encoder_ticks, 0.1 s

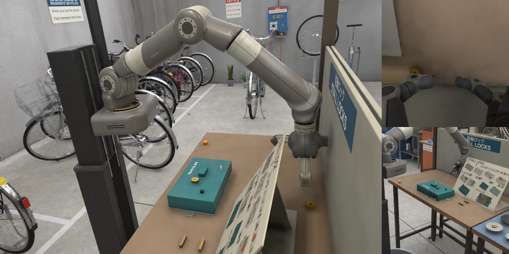R joints 21 57 6 75 -18 53 -106, 717 -190 61, 7 2 -100, 22 97 3, 35, tips 0 -30 157, 30 124 157, 0 28 160, -30 125 157. Torso joints 852. Base. Camera 490 -1008 599, -15 91 -38, 99 12 -10
2285,2696,2118,2896,1843,2650,842,35,0,-30,157,30,124,157,0,28,160,-30,125,157,852,0,0,2048

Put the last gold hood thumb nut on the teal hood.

2333,2715,2122,2863,1838,2662,792,35,0,-30,157,30,125,157,0,28,160,-30,125,156,852,0,0,2048
